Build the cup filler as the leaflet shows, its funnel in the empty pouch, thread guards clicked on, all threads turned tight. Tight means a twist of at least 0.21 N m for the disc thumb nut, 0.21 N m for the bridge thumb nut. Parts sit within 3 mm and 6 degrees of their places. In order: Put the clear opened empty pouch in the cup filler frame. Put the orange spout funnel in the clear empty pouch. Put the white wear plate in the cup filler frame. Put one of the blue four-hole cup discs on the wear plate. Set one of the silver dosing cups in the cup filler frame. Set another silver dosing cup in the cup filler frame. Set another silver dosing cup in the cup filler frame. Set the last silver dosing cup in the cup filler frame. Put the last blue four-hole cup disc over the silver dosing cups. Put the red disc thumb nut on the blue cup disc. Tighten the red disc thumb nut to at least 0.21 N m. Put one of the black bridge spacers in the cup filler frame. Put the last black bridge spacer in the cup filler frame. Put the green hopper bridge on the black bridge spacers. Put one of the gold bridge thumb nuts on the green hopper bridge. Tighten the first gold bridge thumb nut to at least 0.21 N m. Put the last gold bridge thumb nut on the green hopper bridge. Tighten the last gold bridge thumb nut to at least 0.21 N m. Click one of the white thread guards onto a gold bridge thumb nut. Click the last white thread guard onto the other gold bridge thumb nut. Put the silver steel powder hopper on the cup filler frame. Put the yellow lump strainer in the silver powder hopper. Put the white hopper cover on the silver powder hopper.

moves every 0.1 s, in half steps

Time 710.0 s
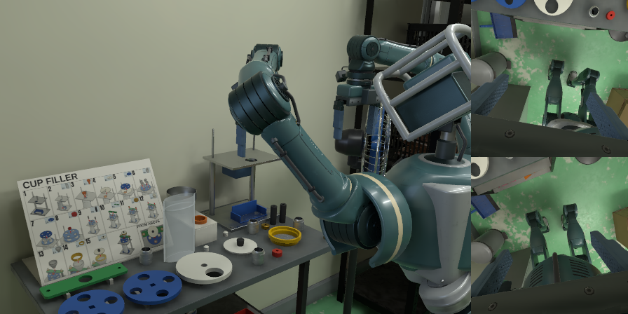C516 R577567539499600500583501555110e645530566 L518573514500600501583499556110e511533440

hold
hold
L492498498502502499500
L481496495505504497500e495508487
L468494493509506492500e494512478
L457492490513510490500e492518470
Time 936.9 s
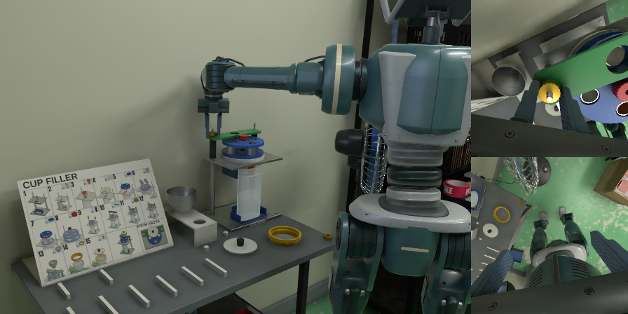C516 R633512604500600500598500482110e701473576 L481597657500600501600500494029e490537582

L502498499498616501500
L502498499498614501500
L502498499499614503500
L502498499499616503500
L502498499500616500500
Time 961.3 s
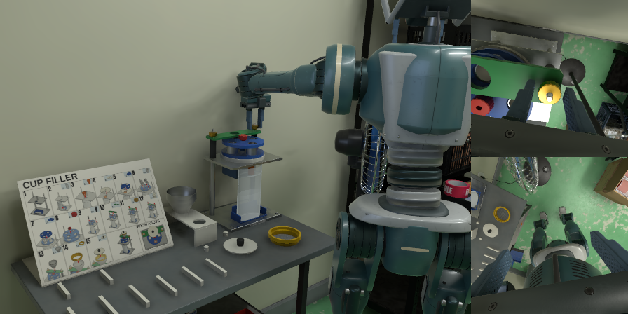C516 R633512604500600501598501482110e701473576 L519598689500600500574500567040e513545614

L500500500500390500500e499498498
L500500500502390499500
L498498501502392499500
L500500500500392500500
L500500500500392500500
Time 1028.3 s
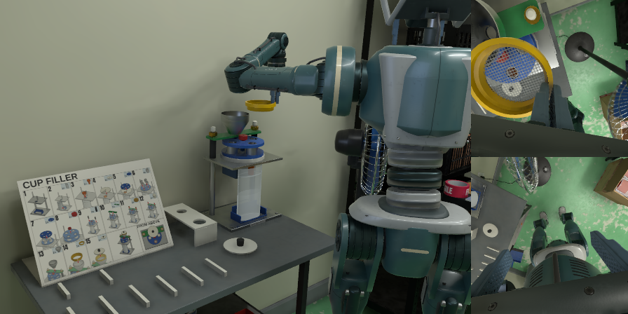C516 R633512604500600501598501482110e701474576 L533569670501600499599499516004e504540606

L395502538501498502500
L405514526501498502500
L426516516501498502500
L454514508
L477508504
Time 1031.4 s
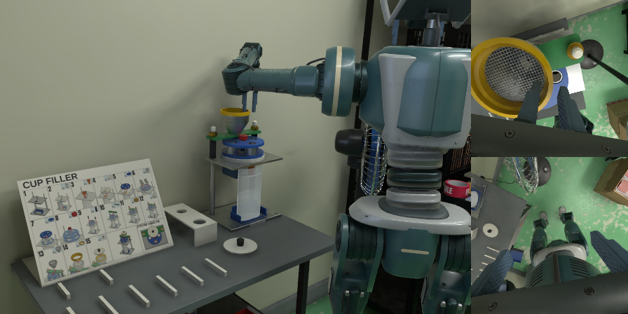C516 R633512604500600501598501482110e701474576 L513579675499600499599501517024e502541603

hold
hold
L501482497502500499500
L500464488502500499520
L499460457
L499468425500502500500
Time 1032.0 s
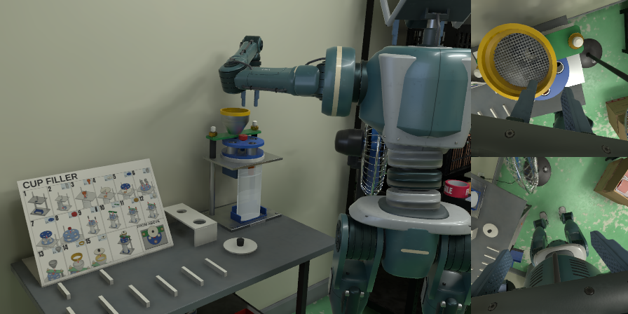C516 R633512604499600500598501482110e701474576 L513572669499600501599500517039e500539600

L499492400
L499516388500502500500
L498538386
L498554391499502498500
L498570398497504499500
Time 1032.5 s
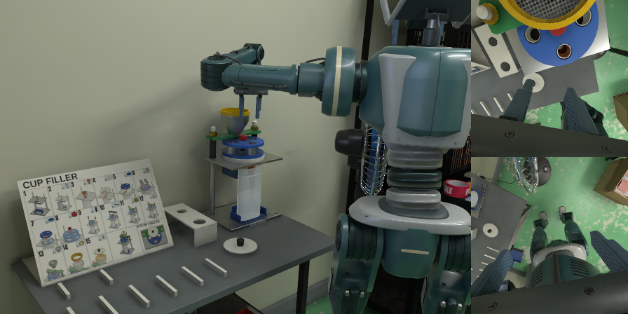C516 R633512604500600500598501482110e701474576 L512580640499600502599501515044e487534572

L497578405497504499500e486470407
L498586414499504498500
L497592421
L495598427499504498500
L495600434
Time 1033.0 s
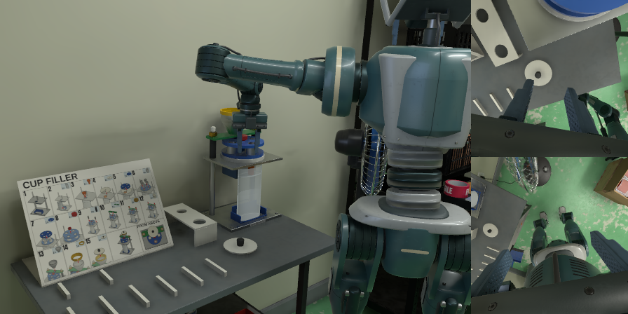C516 R633512604500600500598501482110e701474576 L511605619499600501599501511044e486526553

L494602441500502500500
L494606444500502500500
L493606451500504500500e498510517
L492608454e497522527
L493610458500502500500
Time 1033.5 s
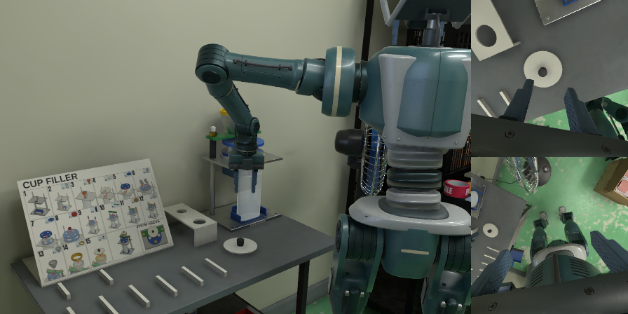C516 R633512604500600501598501482110e701475576 L509635604499600501600501508044e486527555

L493608463
L493604467500502500500
L491590473
L494568481
L496542489
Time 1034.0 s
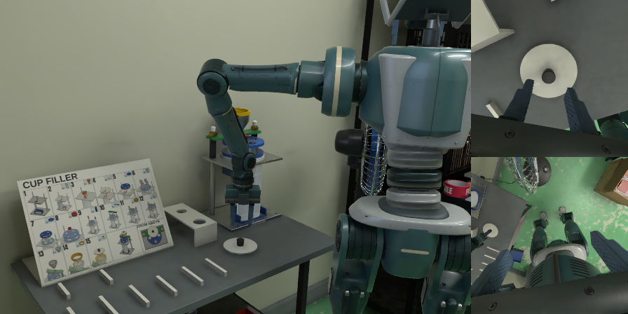C516 R633512604500600501598501482110e701474576 L507659597499600501600501507044e486537568

L499522494
hold
hold
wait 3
L499498503
hold
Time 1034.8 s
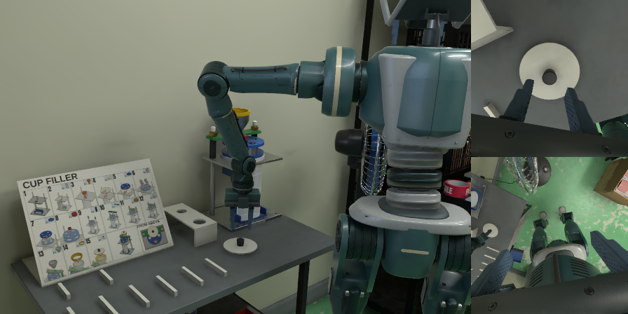C516 R633512604500600501598501482110e701474576 L507661597498600501600501507044e487539570

hold
hold
L500520500499500498500
L499540498
L499548498
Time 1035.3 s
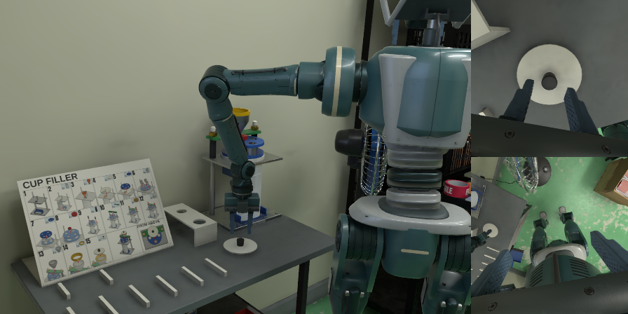C516 R633512604500600501598501482110e701474576 L507666597499600501600501507044e487542572

L499550498
L500542500
L502530499
L500514500
hold
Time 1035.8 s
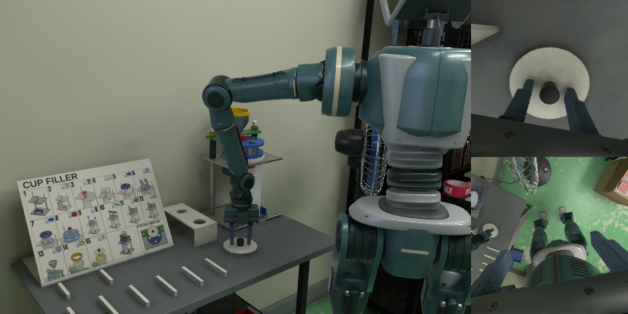C516 R633512604500600501598501482110e701474576 L507674597499600501600501507044e490549578

L500500500
L500500500500502500494
hold
L500500500500500500494
L500500500500498500494
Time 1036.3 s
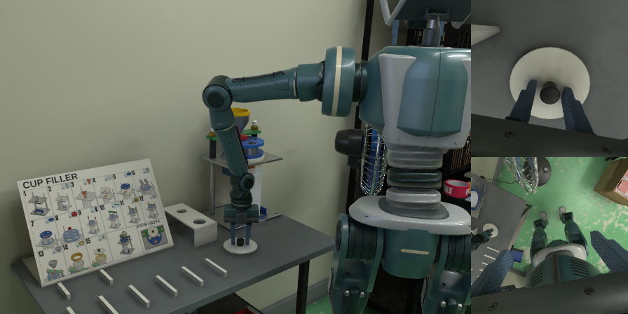C516 R633512604500600501598501482110e701474576 L507674597499600501600501507032e490549578

L500500500500500500494
L500500500500500500494
L500500500500500500494
L500500500500500500494
hold
hold
L500500500500500500494
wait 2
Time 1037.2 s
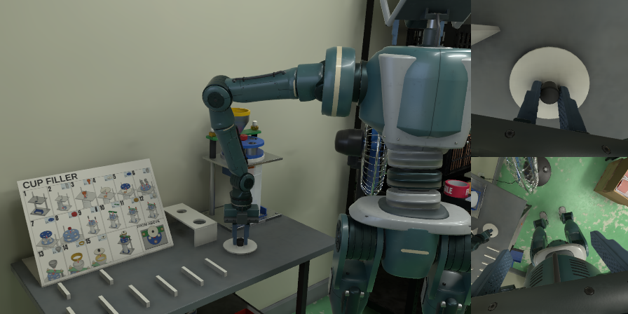C516 R633512604500600501598501482110e701474576 L507674597499600501600501507024e490549578

L501482502
L504460503
L515438510
L527422519500498500500
L543410531
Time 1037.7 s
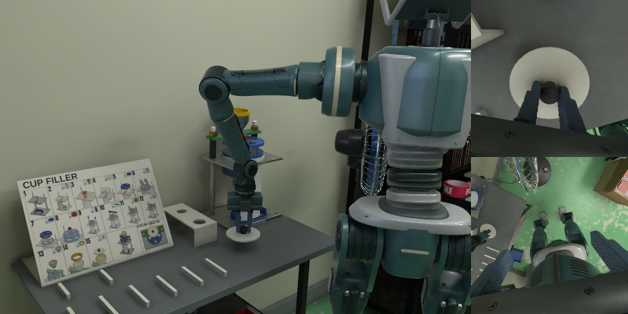C516 R633512604500600501598501482110e701474576 L510662599499600501600501507024e487541572

L553402541500498500500
L558398550500496500500
L555398552
L549398555500496500500
L545396555
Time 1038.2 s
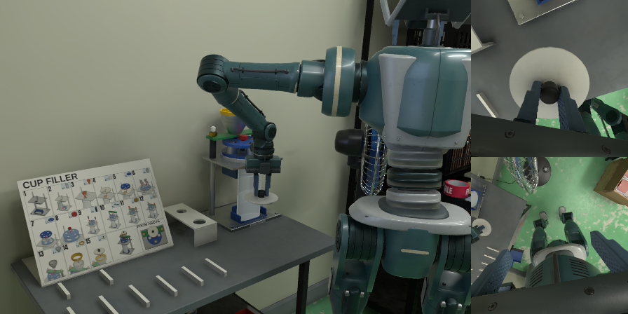C516 R633512604500600500598500482110e701474576 L525634612499600501599501511024e486534566

L537392557499496498500
L530392557
L520390560500498500500
L512388562500496500500
L501390564
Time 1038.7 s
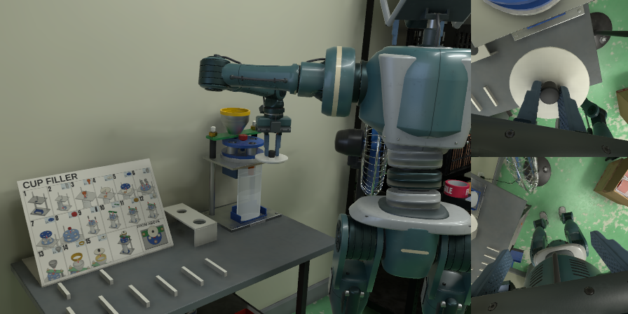C516 R633512604500600501598500482110e701474576 L532603628500600500599500514024e487534569

L491392565500498500500
L476398567500498500500
L463402569500496500500
Re502500499 L452410573e516496548
L440424577501498502500e518492552
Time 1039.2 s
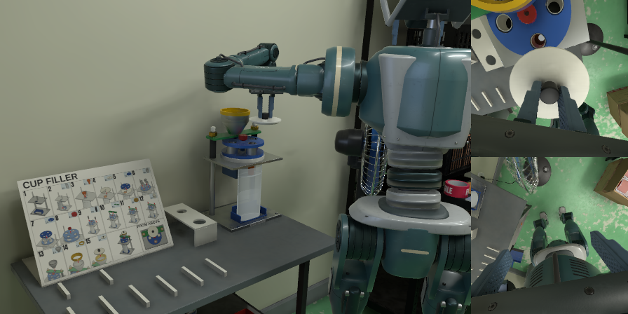C516 R633512604500600501598501482110e701474576 L525576646501600499599499516024e490536581

L426442585e523494553
L418466587501498502500e528494558
L421492584
L429512577
L446520558
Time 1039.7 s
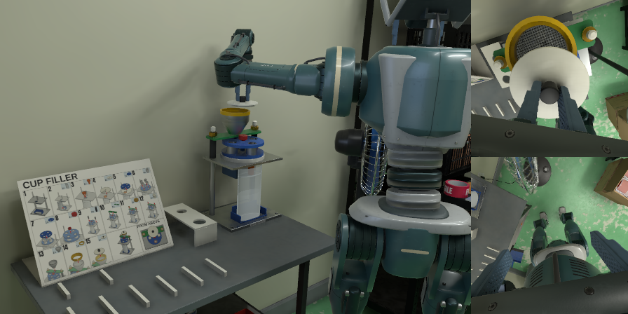C516 R633512604500600501598501482110e701474576 L505568668502600499598498517024e497534596

L464518538
L481512520
L494506506
L498502501
hold
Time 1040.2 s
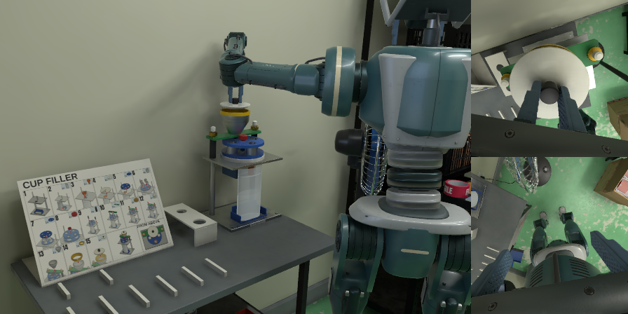C516 R633512604500600501598501482110e701474576 L500570673501600500598499517024e500535600

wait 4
L502502499
hold
hold
hold
L499508498
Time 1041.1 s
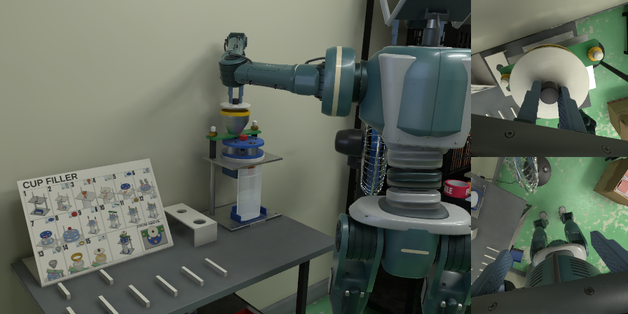C516 R633512604500600501598501482110e701474576 L500571673501600500598499517024e499535600

L499518498
L500522500499500498500
L500518500
L500512500
hold
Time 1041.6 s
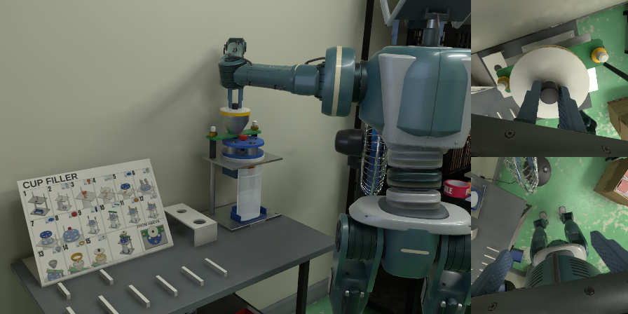C516 R633512604500600501598501482110e701474576 L500575673501600500598499517024e499536599

hold
hold
L500502500500500500512
hold
hold
hold
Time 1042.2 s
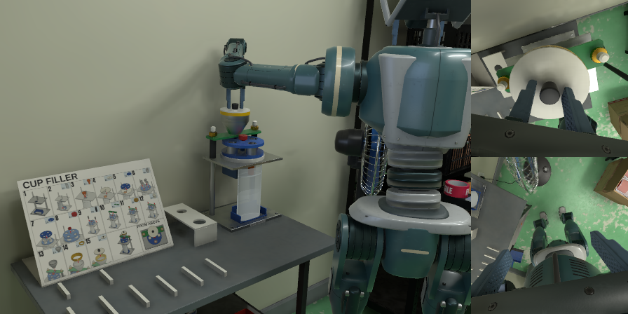C516 R633512604500600501598501482110e701474576 L500576673501600500598499517036e499536599

hold
hold
L500482500
L502464495500500500540
L508462477500500500540
L517470456500500500540
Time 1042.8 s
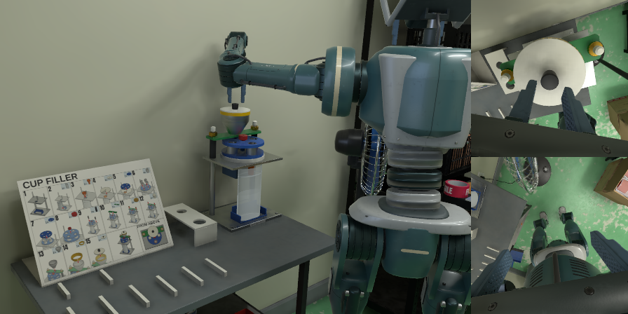C516 R633512604500600500598501482110e701474576 L501569669501600500598499517036e498535598

L526480428500500500540
L535488407500500500540
L539490393499500498540
L541490390499500498536
L538492401
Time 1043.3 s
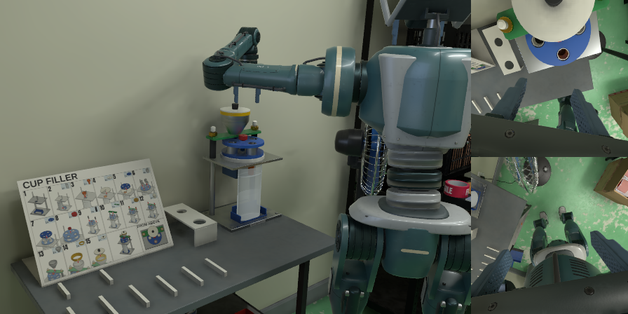C516 R633512604500600500598501482110e701474576 L511565644501600501599499517067e489534578

L533494412
L524496433
L515496457
L509498479
hold
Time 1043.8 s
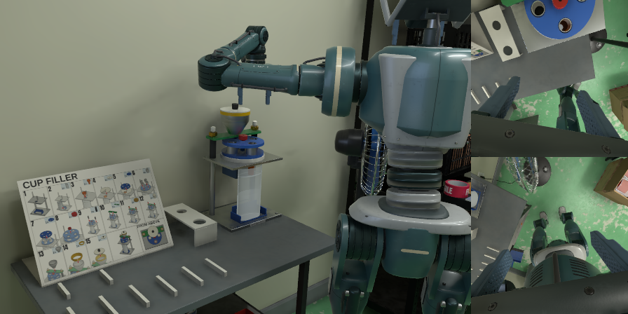C516 R633512604500600500598501482110e701474576 L516564631501600501598499517080e486533565

hold
hold
hold
hold
hold
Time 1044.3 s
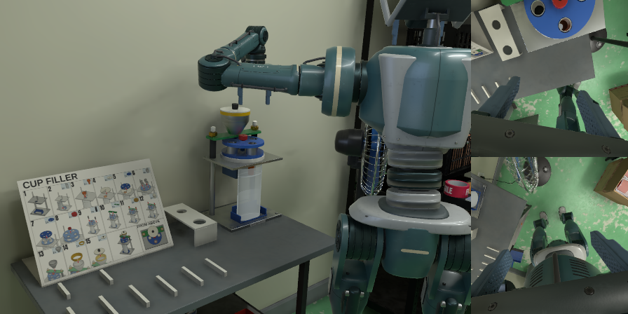C516 R633512604500600501598501482110e701474576 L516564631501600500598499517080e486533566

hold
hold
hold
hold
hold
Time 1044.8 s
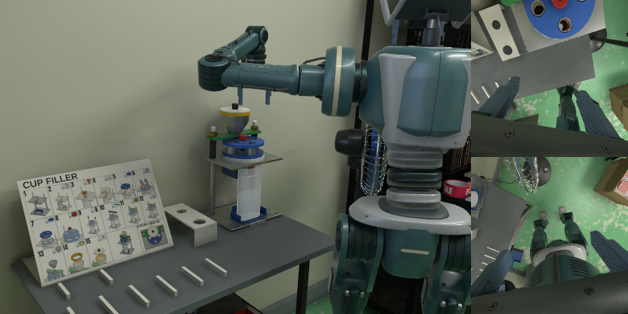C516 R633512604500600501598501482110e701474576 L516564631501600500598499517080e486533566

done
